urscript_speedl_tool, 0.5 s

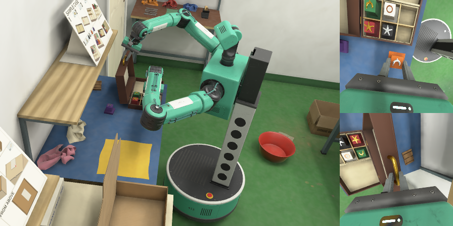R -148 974 1773, -36 93 2, -93 -36 5, 16. L 37 1107 1542, 0 99 14, 100 1 -7, 33. Base. Camera 2007, 8 61 79, 99 -13 0

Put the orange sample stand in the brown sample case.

speedl(in_tool([0.001, 0.014, 0.011, 0.03, 0.00, 0.00]), a=5) # right
rq_move(218) # right
speedl(in_tool([0.142, 0.030, 0.030, -0.03, 0.22, -0.02]), a=5) # left
rq_move(255) # left
set_base([0.000, 0.000, 0.000])
